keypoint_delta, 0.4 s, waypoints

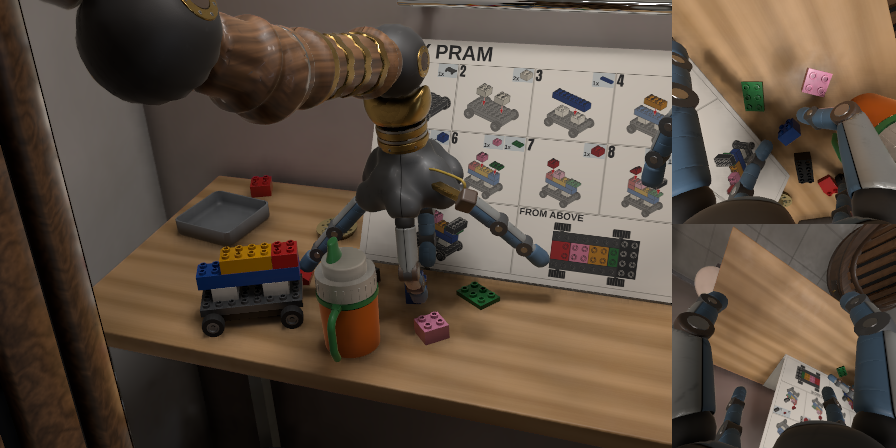R 365 495 880, 0 100 0, -78 0 62, 195, tips 0 -110 179, 109 0 179, 0 109 179, -109 0 179. L 40 676 1085, 6 100 2, -20 3 -98, 58, tips 0 38 179, 145 0 159, 0 -39 179, -146 0 157. Base. Camera 716, -5 48 88, 99 10 0

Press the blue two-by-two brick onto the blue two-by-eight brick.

L501511496481500544474499484t500488498i500500500m500515497r501500501 B500500500
